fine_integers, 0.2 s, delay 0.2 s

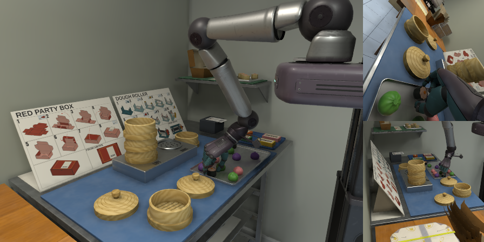R 356 -133 38, 23 -15 -96, 66 75 5, 28, tips 15 17 124, 15 77 125, 6 43 74, -10 40 66, -21 39 60. Base. Camera 145 738 471, 35 -90 -26, -93 -36 1
35649,-13336,3761,10239,26779,-784,2800,1517,1702,12397,1480,7675,12546,628,4328,7389,-980,3992,6616,-2144,3920,5963,0,0,0

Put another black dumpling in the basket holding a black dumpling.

35637,-13320,3768,10243,26783,-783,2065,1517,2202,12397,1480,7062,12549,629,4333,7389,-984,4018,6575,-2104,3933,5900,0,0,0
